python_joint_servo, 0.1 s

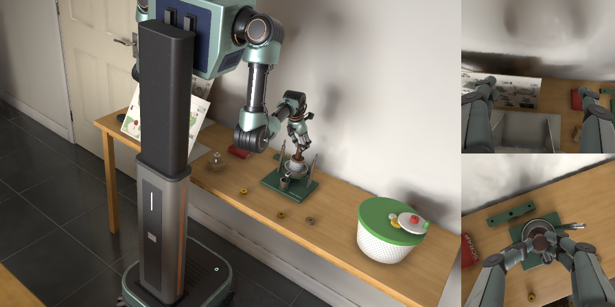R joints -22 11 121 1 -81 113, 366 -306 971, 30 -13 -94, -30 -95 4, 14, tips 0 -14 145, 12 18 147, -12 17 146. L joints -3 10 139 7 -106 100, 441 260 1162, 50 2 -87, 5 -100 0, 126, tips 0 75 145, 12 -74 147, -12 -74 147. Torso joints 930. Base. Camera -1003 -882 1862, 69 46 -55, 60 -79 10
right.servo_j([-0.389, 0.199, 2.108, 0.019, -1.413, 1.977])
right.gripper.move(0.014)
right.move_thumb(0.000, -0.014, 0.145)
right.move_index(0.012, 0.018, 0.147)
right.move_middle(-0.012, 0.017, 0.146)
left.servo_j([-0.054, 0.170, 2.427, 0.124, -1.846, 1.738])
left.gripper.move(0.126)
left.move_thumb(0.000, 0.075, 0.145)
left.move_index(0.012, -0.074, 0.147)
left.move_middle(-0.012, -0.074, 0.147)
torso.move(0.930)
base.move(0.000, 0.000, 0.000)

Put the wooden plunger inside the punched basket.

right.servo_j([-0.392, 0.192, 2.095, 0.013, -1.395, 1.975])
right.gripper.move(0.000)
right.move_thumb(0.000, 0.002, 0.138)
right.move_index(0.012, 0.004, 0.141)
right.move_middle(-0.012, 0.006, 0.142)
left.servo_j([-0.054, 0.171, 2.428, 0.125, -1.846, 1.739])
